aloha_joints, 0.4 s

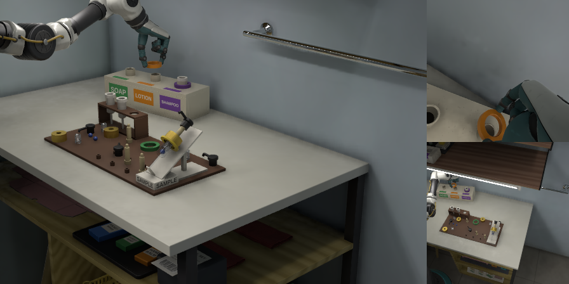R joints 67 14 44 -5 -72 18, 711 -415 942, 0 -1 -100, 88 -48 0, 28, tips 16 16 125, 15 74 125, 7 45 63, -11 43 56, -22 42 51. Torso joints 298. Base. Camera -1147 -1391 1469, 86 36 -35, 39 -92 0
[1.172, 0.246, 0.759, -0.085, -1.249, 0.314, 0.30, 0.016, 0.016, 0.125, 0.015, 0.074, 0.125, 0.007, 0.045, 0.063, -0.011, 0.043, 0.056, -0.022, 0.042, 0.051, 0.298, 0.000, 0.000, 0.000]

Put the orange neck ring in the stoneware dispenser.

[1.165, 0.253, 0.775, -0.077, -1.256, 0.311, 0.14, 0.017, 0.029, 0.123, 0.017, 0.061, 0.123, 0.007, 0.045, 0.063, -0.011, 0.044, 0.055, -0.022, 0.042, 0.051, 0.298, 0.008, 0.014, -0.018]
